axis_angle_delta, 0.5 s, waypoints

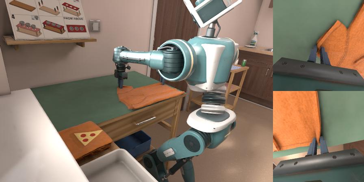R 474 -229 14, 0 0 -100, 100 -4 0, 12. L 587 112 14, 0 0 -100, -100 4 0, 13. Base. Camera -424 836 516, 69 -61 -39, -64 -77 7

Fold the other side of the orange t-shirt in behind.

right position: 0.0 -0.1 -0.3; rotation: 0.51 -0.69 0.51 0.5; gripper: 0.5
left position: 0.0 0.1 -0.4; rotation: 0.95 0.31 0.09 0.5; gripper: 0.6
base: 0.0 0.0 0.0
